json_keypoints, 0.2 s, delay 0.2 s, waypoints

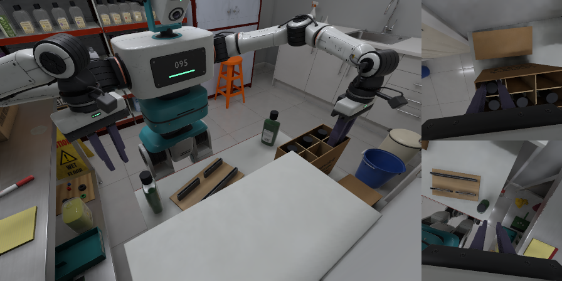R 310 -300 234, 0 0 -100, 20 -98 0, 26. L 583 315 161, 0 0 -100, -7 -100 0, 30. Base. Camera 729 -293 586, -62 43 -65, 59 81 -2
{"right": {"points": [310.2, -299.8, 354.2, 305.4, -277.2, 234.2, 314.9, -322.5, 234.2]}, "left": {"points": [583.4, 314.5, 280.9, 581.6, 289.7, 160.9, 585.2, 339.8, 161.0]}, "base": [0.0, 0.0, 0.000]}

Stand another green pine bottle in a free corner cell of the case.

{"right": {"points": [309.9, -299.9, 354.7, 305.6, -277.0, 234.8, 314.8, -322.3, 234.7]}, "left": {"points": [582.6, 314.9, 281.5, 580.4, 285.0, 161.5, 585.3, 345.1, 161.6]}, "base": [-0.1, 0.0, 0.000]}
